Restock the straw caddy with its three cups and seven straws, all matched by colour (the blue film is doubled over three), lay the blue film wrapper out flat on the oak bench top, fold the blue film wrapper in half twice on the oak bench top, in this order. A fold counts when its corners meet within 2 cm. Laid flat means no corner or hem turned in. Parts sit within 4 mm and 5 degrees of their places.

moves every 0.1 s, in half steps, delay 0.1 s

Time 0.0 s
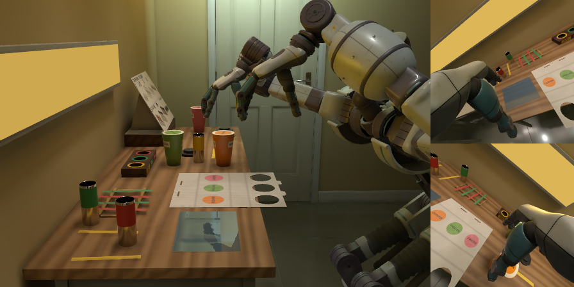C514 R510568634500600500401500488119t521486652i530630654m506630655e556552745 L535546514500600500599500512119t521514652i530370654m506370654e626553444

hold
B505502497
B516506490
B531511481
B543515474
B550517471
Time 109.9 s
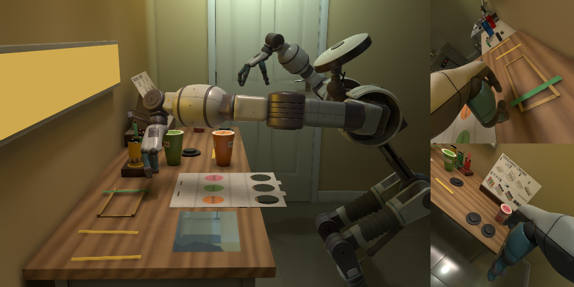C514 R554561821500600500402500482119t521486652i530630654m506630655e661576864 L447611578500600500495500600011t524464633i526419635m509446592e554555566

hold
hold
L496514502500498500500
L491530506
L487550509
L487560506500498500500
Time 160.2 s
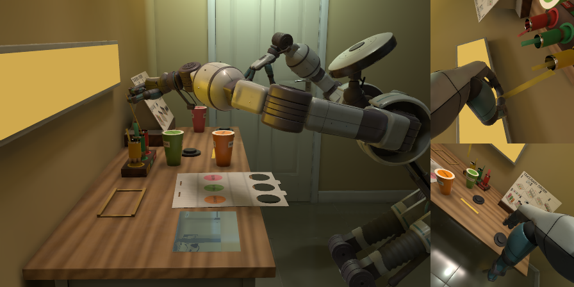C514 R555561764500600500401500483119t521486652i530630654m506630655e662576806 L422551622409528471532506406000t524456633i528431635m509445581e547544524

L488490545487546518500e509480496
L491510525493536515500
L496518507499524509500
L497518498501512503500
hold
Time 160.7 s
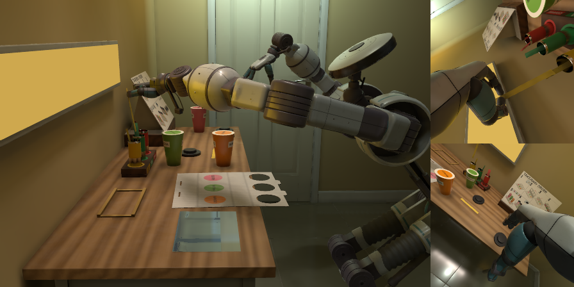C514 R555561764500600500401500483119t521486652i530630654m506630655e662576806 L420550632401514499501500400000t524456633i528431635m509445581e549543522

L502500501500502500500
L502500501
hold
hold
hold
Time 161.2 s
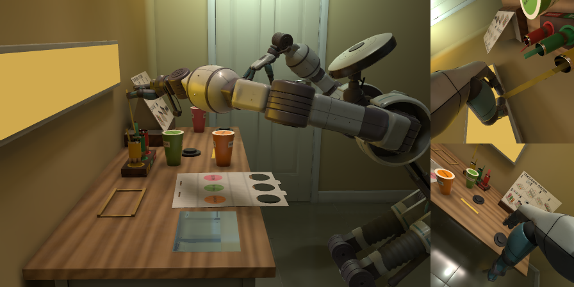C514 R555561764500600500401500483119t521486652i530630654m506630655e662576806 L420551632401514501499500400000t524456633i528431635m509445581e549543522

L502514501503500502500
L505528503507498504500
L503546502507498504500
L503552499507500504500
L503556499
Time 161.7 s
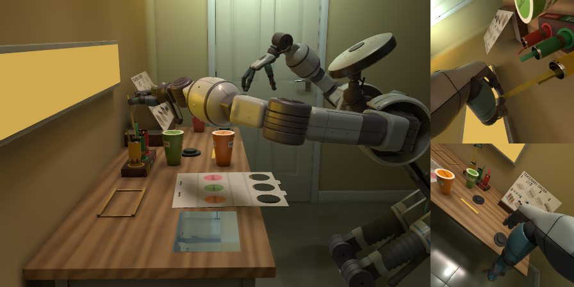C514 R555561764500600500401500483119t521486652i530630654m506630655e662576806 L421559633401512501500505400000t524456633i528431635m509445581e547558519

L503558499
L502566501
L499578502
L499584502
L500578500
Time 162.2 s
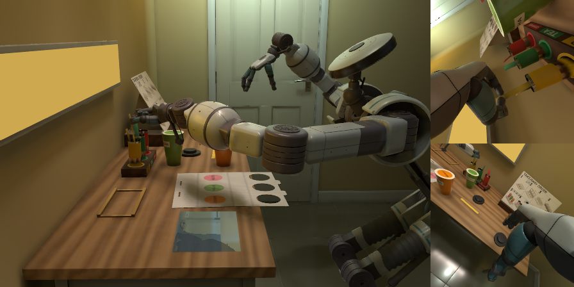C514 R555561764500600500401500483119t521486652i530630654m506630655e662576806 L421577633401511501500505400000t524456633i528431635m509445581e546577518

L500558500
L502536501
L502516501
hold
L500500500
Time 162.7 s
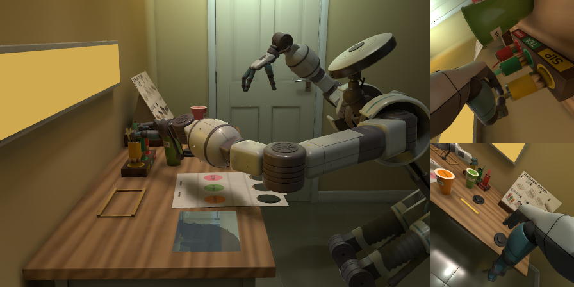C514 R555561764500600500401500483119t521486652i530630654m506630655e662576806 L421586632401511501500505400000t524456633i528431635m509445581e546585518

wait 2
Ri499500500m500492500
Ri496500500m500468494
Ri493500499m501438471
Ri493500499m502436445
hold
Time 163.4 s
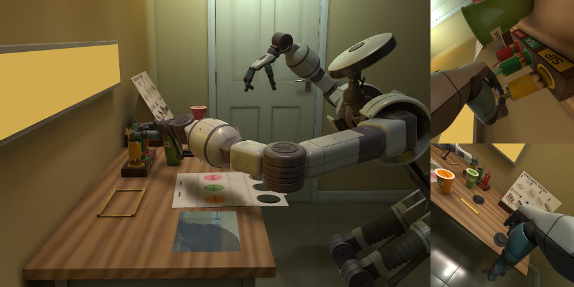C514 R555561764500600500401500483092t521486652i523629653m507568626e662576806 L421586633401511501500505400000t524456633i528431635m509445581e546585518

hold
Rm501497491
Rm501499493
hold
hold
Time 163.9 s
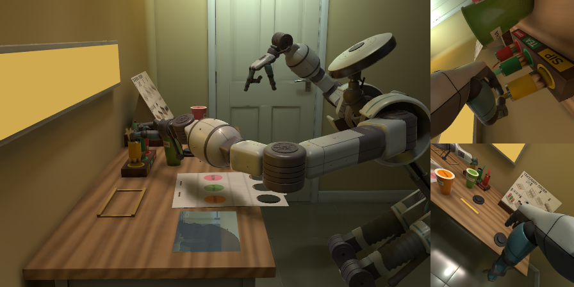C514 R555561764500600500401500483085t521486652i522629653m509554594e662576806 L421586633401511501500505400000t524456633i528431635m509445581e546585518

R498502499i500497501 L501500498500498500500
R490508489t500504501i500489502 L513496491503494495500
R478518475500502500500t500507502i500486502 L527490479506488490500
R461534449500504500500t500510501i500486501 L552482459513480480500e521480466
R443546429500506500500t500511500i500489500 L572476441518472471500
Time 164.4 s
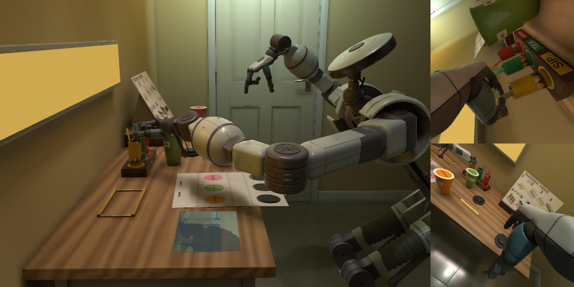C514 R550565759500600500401500484072t522493654i522615655m509554593e659575807 L427585628402519493509510401000t524457633i528431635m509445581e549584514

R433554418500508500500t500511500i500489500 L585468433520466468500
R429560413502508501500t500510500i500489495 L589472430521464463500
R428562412501508503500t500510500i501489489 L587472429521462463500
R428562412499508502500t500510499i502490485 L586468427521462463500t500497499i500502499e530460464
R427560414499508502500t500510493i502492485 L589468426523462463500e532458464
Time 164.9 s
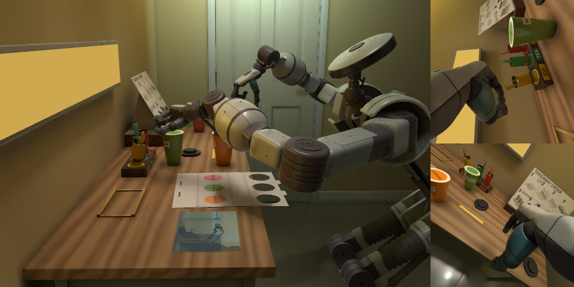C514 R531581736501600500400501492045t522509653i523596644m509554593e638571807 L451578607419551470545520413000t525453632i528434634m509445581e558577502

R441548428499506502500t501511486i502492491 L573474440519470470500t499499501i499501501m500500512e527468472
R471524463t502511482i501491496 L536488468t499497502e513484487
Rt502509486i502490499e494494499 L509498494501496494500e500494500
Rt501508493i501495500 L500500504499498497500t500496500e497494505
R501498503t500509497i500496500 Lt500498498i500502499m500500499e498494503
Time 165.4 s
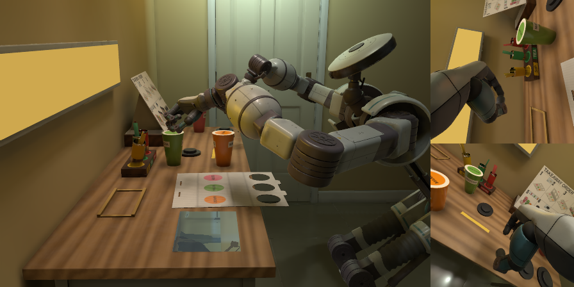C514 R523587727500600500400500495022t524526634i526583635m509554593e628569805 L461575599432564465558520421000t524451634i528434635m509445593e561572498

Rt500508499i500498500 Li501503499m500500496
Rt500506500
Rt500502500 L498500499m500500496
Rt500502500 Lt501498499i500502499m500500496
Rt500498500i500499500
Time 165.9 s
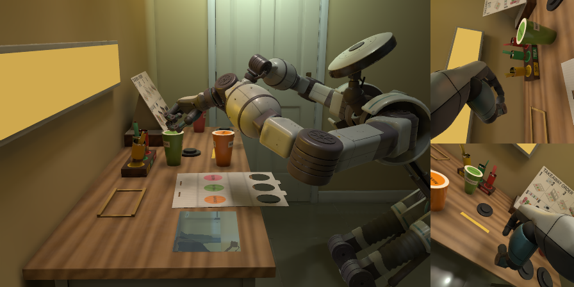C514 R523587726500600500400500495013t524534633i526581635m509554593e628570805 L461576599432565465559519421000t524451633i528435635m509445588e561572498

Rt500499500i500500501 L496504502506502499500
Rt501500500i500499500 L490512505512502496500
Rt501505499i501496499m500500498 L483524508520504494500
Rt500502500i500500499m500500499 L478532512527508491500
Ri500501500 L475540513531510489500
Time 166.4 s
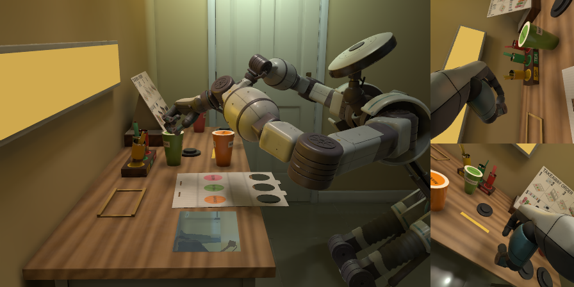C514 R523587727500600499400500495010t525536633i526578635m509554592e628570805 L458580602434572477557527423000t524451633i528435635m509445586e562577498

Rm500500501 L473538516534510488500t500498499
L473540516535508489500t500499499i500501499
L473540516535510489500e508534495
L474542515532510490500
L473540514532508490500
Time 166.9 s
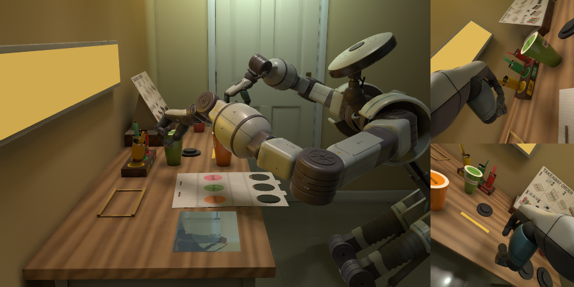C514 R523587727500600499400500495012t524535633i526580635m509554593e628570805 L451591607443582506555544429000t524452633i528435635m509445586e563586497

L473542514535508489500
L473542514535510489500
L472542515534510491500
L472542515532508490500
L469538519526506493500e488526519
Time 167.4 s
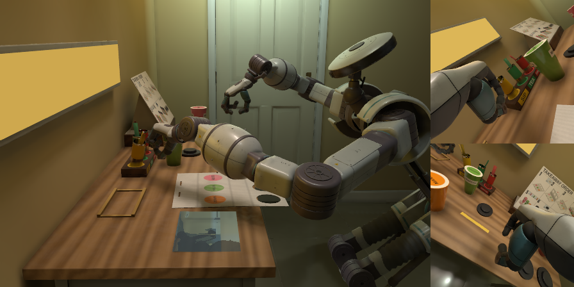C514 R523587726500600500400500495012t524535633i526580635m509554593e628570805 L444602613454581536555558440000t524452633i528435635m509445586e563597499

L467532526517504496500
L469522530508502498500
L474516526
L485508517
hold
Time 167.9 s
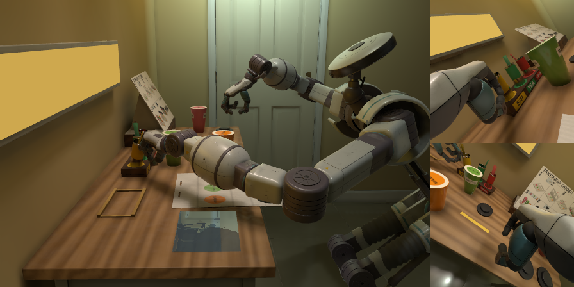C514 R523587727500600500400500495012t524535633i526580635m509554593e628569805 L437608620457579543556561444000t524452633i528435635m509445586e558600506

hold
hold
hold
Li500501500
L499500502
L495500504
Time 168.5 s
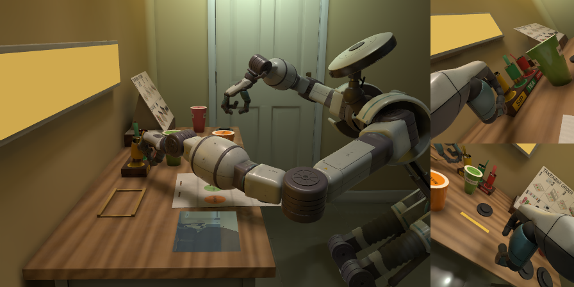C514 R523587727500600500400500495012t524535633i526580635m509554593e628569805 L437608620456579543556562444000t524452633i528435635m509445586e558600506

L493500507
L490500508
L491500506t500498499i500502499
L491500506
L493500507
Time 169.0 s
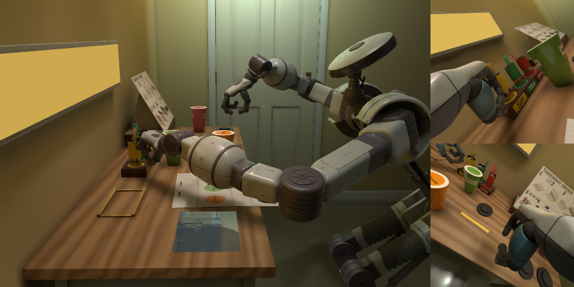C514 R523587727500600500400500495012t524535633i526580635m509554593e628569805 L435608621456579543556562444000t524452633i528435635m509445586e556601509

L492500509
L492500509
L492500509
L491500506
L491500506
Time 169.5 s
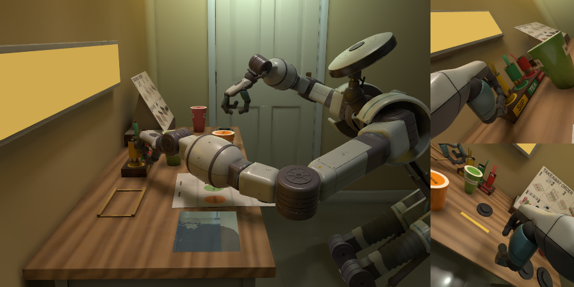C514 R523587727500600500400500495012t524535633i526580635m509554593e628569805 L433608624456579543556562444000t524452633i528435635m509445586e554601511

L493500507
hold
hold
hold
hold
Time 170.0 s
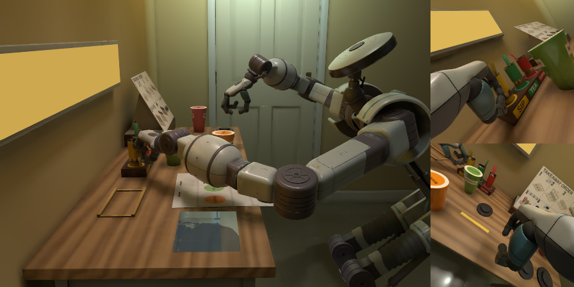C514 R523587726500600500400500495012t524535633i526580635m509554593e628569805 L432608625456579543556562444000t524452633i528435635m509445586e553601512

Li500501500
hold
hold
R490508489 L509494489
R478518475500502500500 L522484476
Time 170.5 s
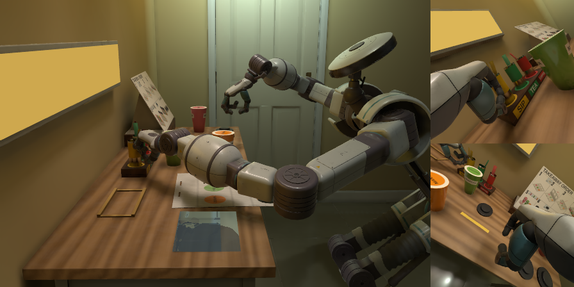C514 R523588726500600499400500495012t524535633i526580635m509554593e627569805 L432607624456579543556562444000t524452633i528435635m509445586e554601511

R458534450500506500500 L543472458499498497500e533480452
R443548429500508500500 L559464443499496494500e547472437
R433556418502508501500 L572456434496492491500i500502499e555466431
R430560416502508501500 L579452431494488487500e559460433
R434566421502506501500 L583450432492486483500
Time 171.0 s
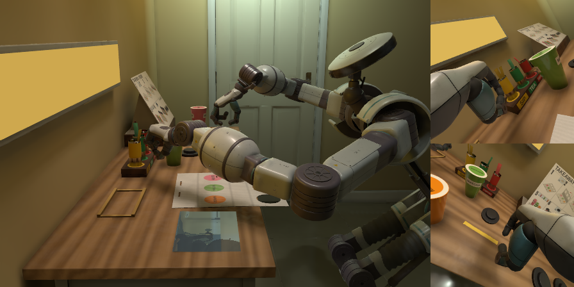C514 R507600708501600500400501501012t524535633i526580635m509554593e603570798 L449598609458582538562557446000t524452633i528435635m509445586e566593495

R444568432502506501500 L583448432491484480500
R465560454 L585450433489482479500
R484542480499502502500 L585450433489482479500i500501499
R498522496 L585448433489482479500e551450461
L585448433489482479500e551450464
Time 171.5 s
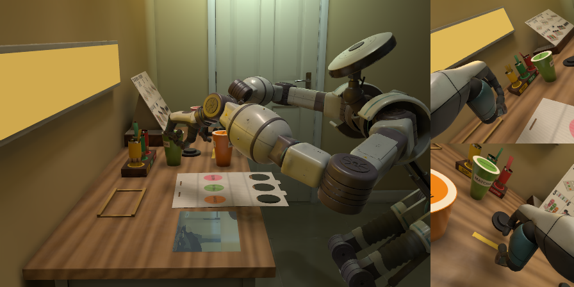C514 R499613698501600500400501504012t524535633i526580635m509554593e591573792 L471585590468591525579540454000t524452633i528435635m509445586e581582482

L583450432489482479500e552454466
L582452433491482478500
L582450433491482478500
L582450433489482479500
R500500500 L583450432488482478500
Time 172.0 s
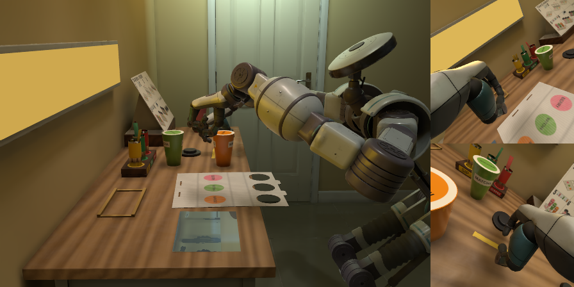C514 R499613698500600500400500504012t524535633i526580635m509554593e591573792 L494573571481597512592522466000t524452633i528435635m509445586e595572474

L581450431489482476500
L578454436491482478500e531470489
L569458442491484480500e527470491
L550468458491488485500
L529480476493490489500
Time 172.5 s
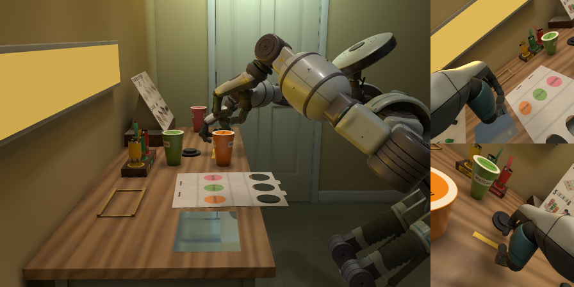C514 R499613698500600500400500504012t524535633i526580635m509554593e591574792 L514562554496600502598504480000t524452633i528435635m509445586e604566470

L513492491496494491500
hold
hold
hold
R499504487
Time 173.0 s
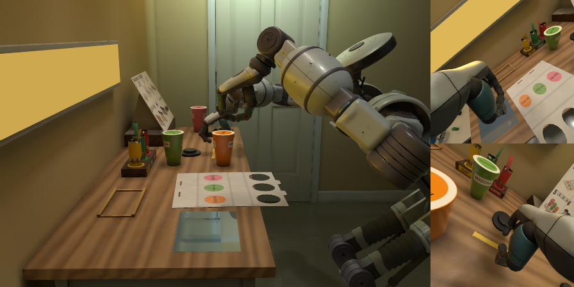C514 R499613698500600500400500504012t524535633i526580635m509554593e591574792 L515561553500600500598500483000t524452633i528435635m509445586e603565471

R498508470e479494489
R497516448
R495520436
R497534441500502500500
R497544456
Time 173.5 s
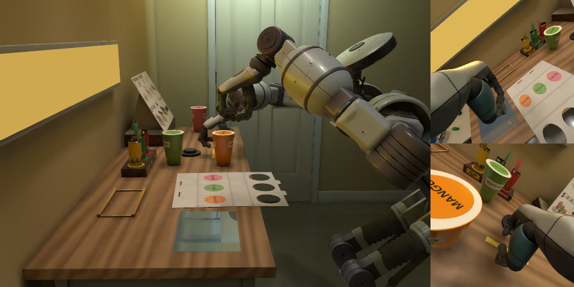C514 R498618685500600500400500505012t524535633i526580635m509554593e580574786 L515561553500600500598500483000t524452633i528435635m509445586e603565471

R499540476
R500526493
hold
R502504501
R500500500
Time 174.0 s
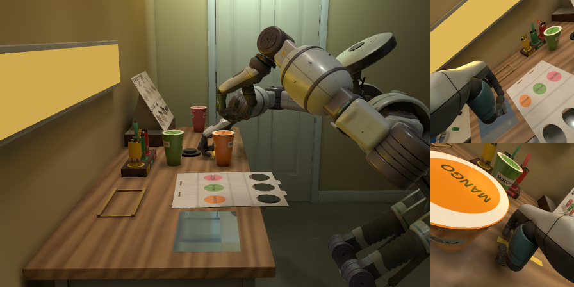C514 R498625682500600500400500505012t524535633i526580635m509554593e578577784 L515561553500600500598500482000t524452633i528435635m509445586e603565471

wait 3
R500500500
R500502500
R500504500
R500504500
R500504500
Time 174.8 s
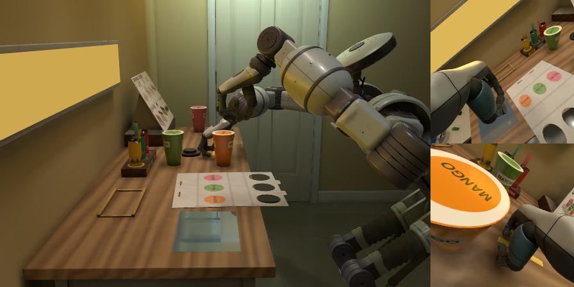C514 R498625682500600500400500505012t524535633i526580635m509554593e578577784 L515561553500600500598500482000t524452633i528435635m509445586e603565471

R500504500
R500504500t500504500i500497500
Rt500505500i500495500
hold
Rt500503500i501495500
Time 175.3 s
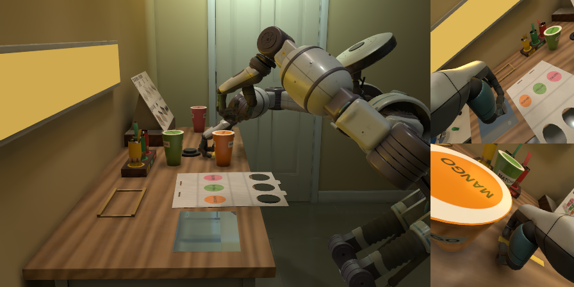C514 R498626682500600500400500505005t524540633i526576635m509554593e578578784 L515561553500600500598500482000t524452633i528435635m509445586e603565471

Ri501495500
Rt500502500i501495500
Rt500503500i500495500
Rt500504500i500495500
Rt500504500i500495500
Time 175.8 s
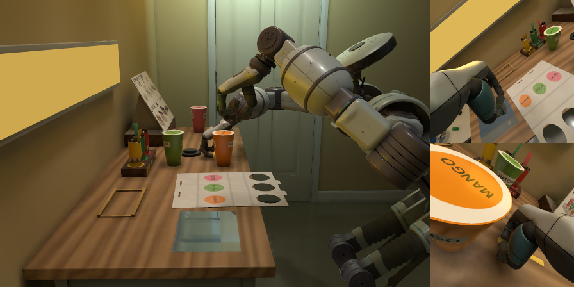C514 R498626682500600500400500505000t524543634i527569635m509554593e578578784 L515561553500600500598500482000t524452633i528435635m509445586e603565471

Rt500501500i501496500
R500502500t500501499i500499499m500500499
R500504500t501503497i501498498m500499496
Ri500499498
R500504500t500505498i500497499m500500496
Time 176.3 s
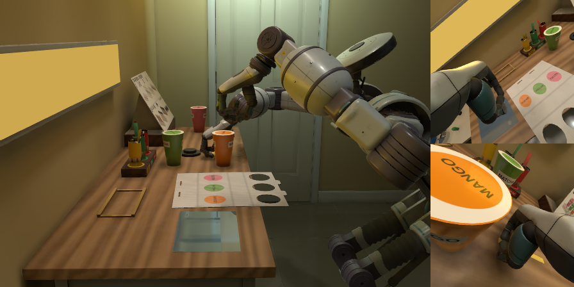C514 R498626682500600500400500505000t524545632i528566634m509554590e578578784 L515561553500600500598500482000t524452633i528435635m509445586e603565471

Rm500500496
Ri500499501m500500496
Rt501503499m500500496
R500504500i500500501m500500496
hold
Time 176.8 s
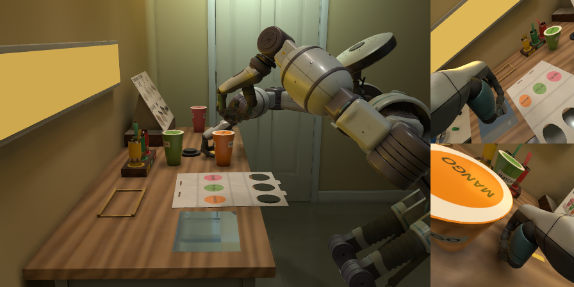C514 R498626682500600500400500505000t524546633i528564633m509554584e578578784 L515561553500600500598500482000t524452633i528435635m509445586e603565471

Rm500501497
hold
hold
R501498503
R500494504
R500494504t500500499i499504501m500500503
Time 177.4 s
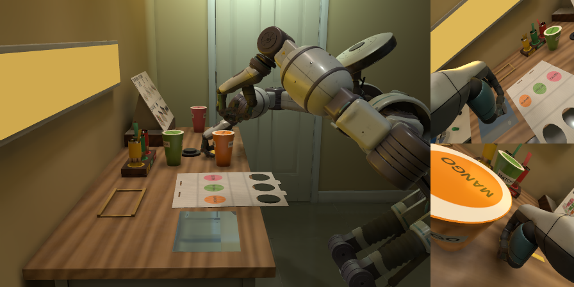C514 R498626682500600500400500505000t524546633i528564633m509555581e578578785 L515561553500600500598500482000t524452633i528435635m509445586e603565471

Rt500494500i498511502m500500507
R500498500t500489501i498515501m500501509
Ri498513501m500500509
Ri499507500
hold
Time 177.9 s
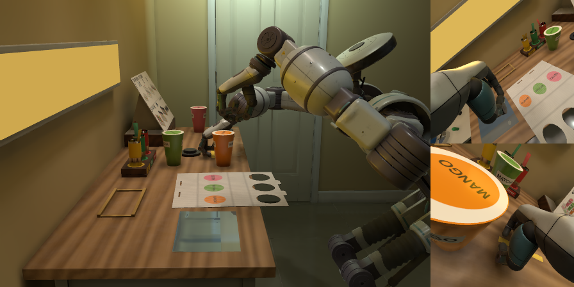C514 R498625682500600500400500505011t524536633i526580635m509555592e578578785 L515561553500600500598500483000t524452633i528435635m509445586e603565471

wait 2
R500504500
R500510500 Lt500499500
R500510500
R500508500
hold
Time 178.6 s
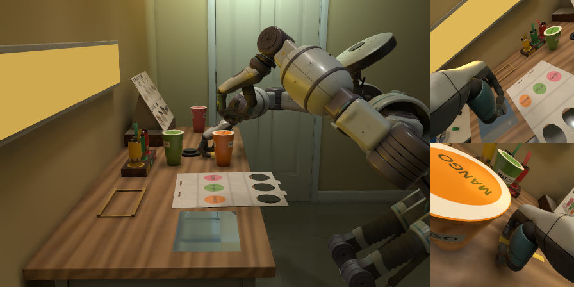C514 R498626682500600500400500505011t524536633i526580635m509555593e578578785 L515561553500600500598500482000t524452633i528435635m509445586e603565471

hold
Ri500501501
hold
Rt500502500i500500501
Rt500505500i500496501
hold
Ri500496501
Rt500502500i500496501
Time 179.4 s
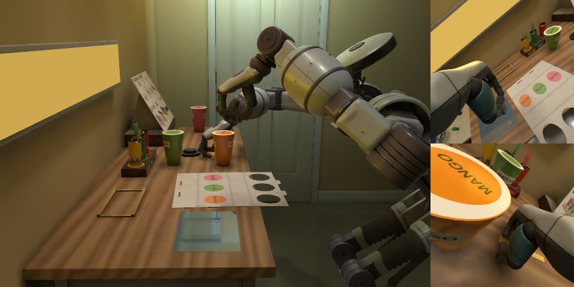C514 R498627682500600499400500505005t524540633i526577635m509555593e579578785 L515561553500600500598500483000t524452633i528435635m509445586e603565471

Ri500496501
Rt500502500i500496501
Rt500503500i501496501
Rt500504500i501496501
Rt500504500i500496501 Lt500498499
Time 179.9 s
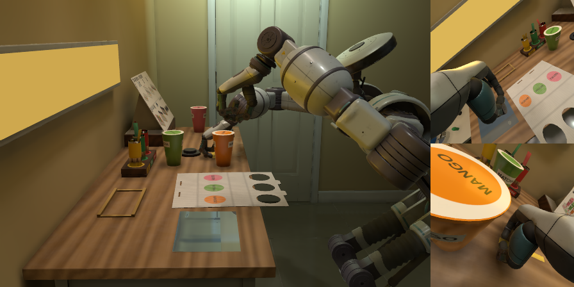C514 R498626682500600499400500505000t524543633i528571635m509555593e579578785 L515561553500600500598500482000t524452633i528435635m509445586e603565471

Rt500500499i499500500
Rt500502498i500498499m500500498
R502506501m500499496 Li500502500
R502504501t500503498i500497499
Rm500500496 Lt501498499
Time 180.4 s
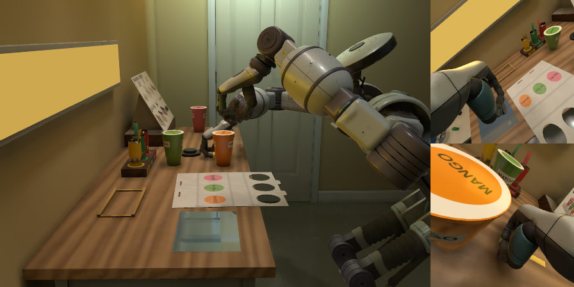C514 R498627682500600499400500505000t524544633i527570634m509554589e579578785 L515561553500600500598500483000t524452633i528435635m509445586e603565471

Rm500500496
hold
R500500500m500500496
R500486500 Li500501499
R500466500m500500496
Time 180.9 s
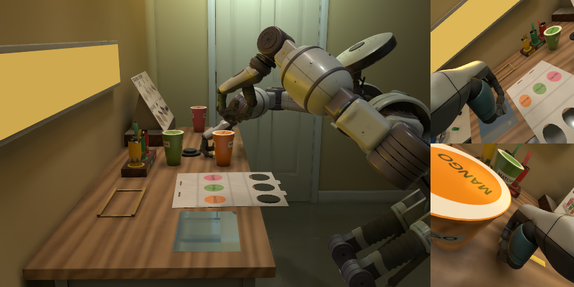C514 R498626682500600500400500505000t524544633i527569635m509554584e578578785 L515561553500600500598500482000t524452633i528435635m509445586e603565471

R500430500
R500398500t501504499m500501498
R500380500e493448493
R499376497e489444488
R498374496500500500500e486444484
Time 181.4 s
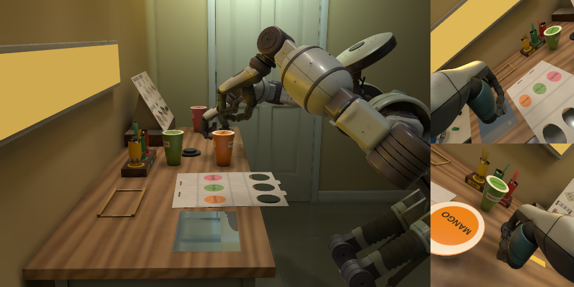C514 R498599682500600499400500505000t524544633i527570635m509555581e577567783 L515561553500600500598500482000t524452633i528435635m509445586e603564471

R492376495497504501500e482448479
R481376488492512505500e477454476
R468382480485522509500e472454469
R458390473479528511500e468458464
R451390469475532513500e468456461
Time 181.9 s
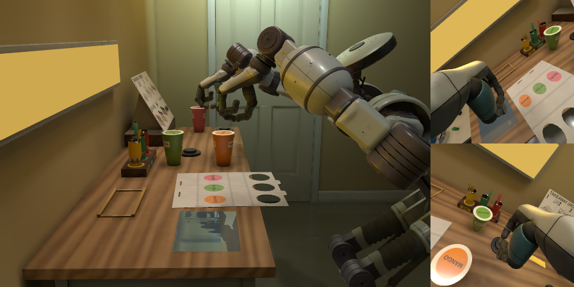C514 R491566678493599489402496520000t524544633i527570635m509555581e570554776 L515561553500600500598500483000t524452633i528435635m509445586e603565471

R448396470474536515500
R447392467475536517500
R447398467475536517500 Lt500499499
R449396465473536516500
R449396465473536516500
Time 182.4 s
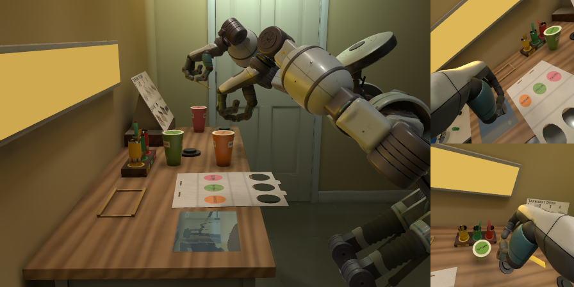C514 R476537669474592470415492552000t524544633i527570635m509555581e561543763 L515561553500600500598500483000t524452633i528435635m509445586e603564471

R447396464475536517500
R443404462476538520500e472452433
R441414458475540525500e474452429
R439432455476542527500
R436452451479544529500
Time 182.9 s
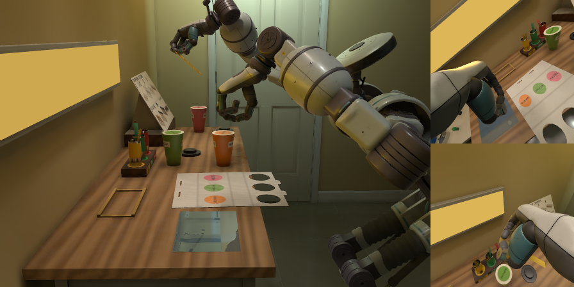C514 R460512658446576464440495580000t524544633i527570635m509555581e552531744 L515561553500600500598500483000t524452633i528435635m509445586e603564471

R435476450484544533500
R433494449488542535500
R433510449491542537500 Lt500498500
R433522449493544538500
R434530447494544536500e473494393
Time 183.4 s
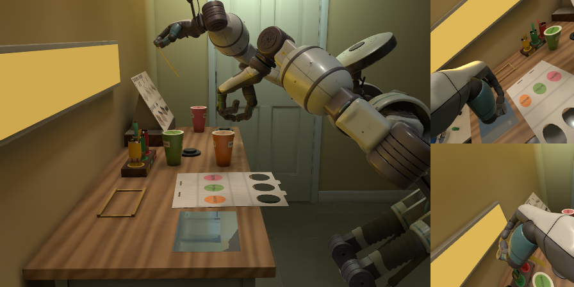C514 R441508646416551484477493597000t524544633i527570635m509555581e543528720 L515561553500600500598500483000t524452633i528435635m509445586e603564471

R432532446494542536500e483480383
R434530447495542537500e489478368
R435540450494542536500e492492355
R447568457494536532500e495506369
R460602470498528525500e492524396
